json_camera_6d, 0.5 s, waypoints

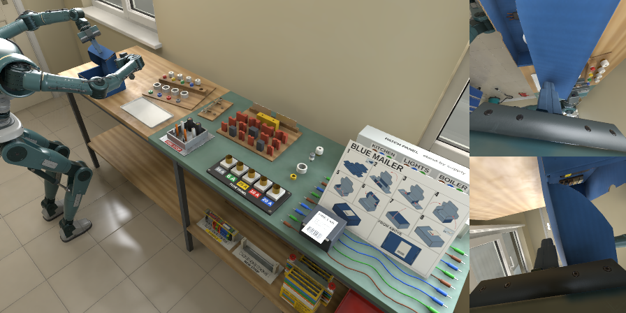R -676 -550 1839, -76 -23 61, -63 51 -59, 0. L -744 -581 1771, 46 84 30, 81 -53 24, 0. Base. Camera 1810, 1 -74 -67
{"right": {"position": [-0.676, -0.550, 1.839], "rotation": [0.181, 0.829, 0.530, -0.627, 0.512, -0.587], "gripper": 0.000}, "left": {"position": [-0.744, -0.581, 1.771], "rotation": [-0.362, -0.129, 0.923, 0.810, -0.534, 0.243], "gripper": 0.000}, "base": [0.000, 0.000, 0.000]}

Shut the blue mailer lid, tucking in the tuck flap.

{"right": {"position": [-0.692, -0.551, 1.843], "rotation": [0.190, 0.821, 0.538, -0.583, 0.535, -0.611], "gripper": 0.000}, "left": {"position": [-0.746, -0.578, 1.773], "rotation": [-0.376, -0.133, 0.917, 0.800, -0.546, 0.249], "gripper": 0.000}, "base": [0.000, 0.000, 0.000]}
